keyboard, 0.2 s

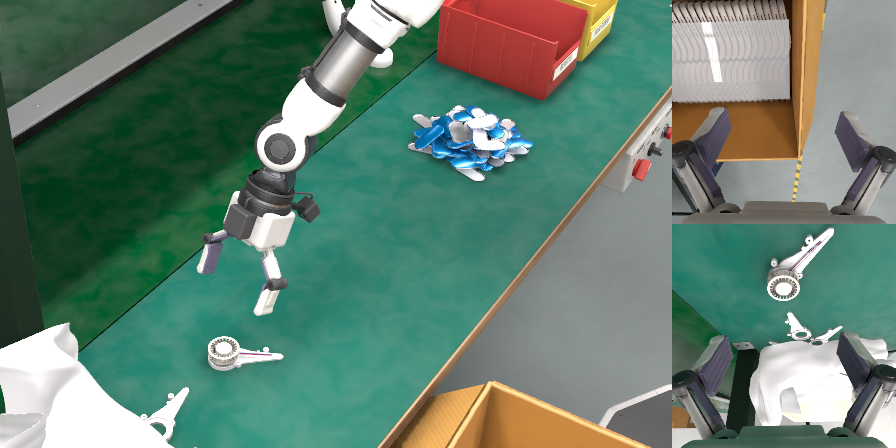R -90 1011 1071, -30 90 -30, 73 1 -69, 96. L 684 895 613, 0 100 0, 84 0 -55, 96. Camera 1875, 3 64 77, 100 -4 0

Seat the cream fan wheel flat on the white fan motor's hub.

R> r4
